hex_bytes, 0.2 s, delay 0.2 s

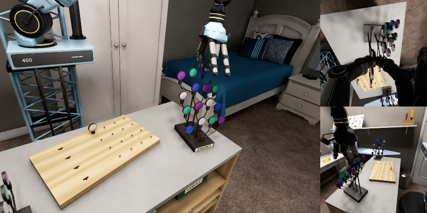R 213 237 771, -8 98 -17, 44 -12 -89, 0, tips 0 -12 174, 30 106 172, 0 10 177, -30 102 174. Base. Camera 573, 5 51 86, 100 -9 0

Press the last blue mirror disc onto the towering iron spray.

7F78047C0800800800FFF800800800800800800800800800800800800800800800
